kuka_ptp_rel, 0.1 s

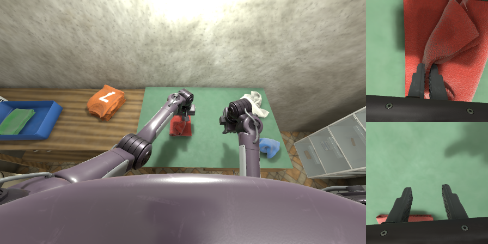R joints -4 -5 6 109 -27 -98 -71, 448 -215 152, 14 0 -99, -99 0 -14, 44. L joints 35 -12 -24 41 -17 -76 43, 564 -12 51, 2 0 -100, 0 100 0, 6. Torso joints 845. Base. Head 0 60. Camera 122 -1 779, 50 0 -87, 0 -100 0

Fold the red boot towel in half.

L: PTP_REL {A1 1.31, A2 -0.70, A3 0.30, A4 -2.88, A5 0.41, A6 0.88, A7 -0.44}
L: GRIP(4.5)
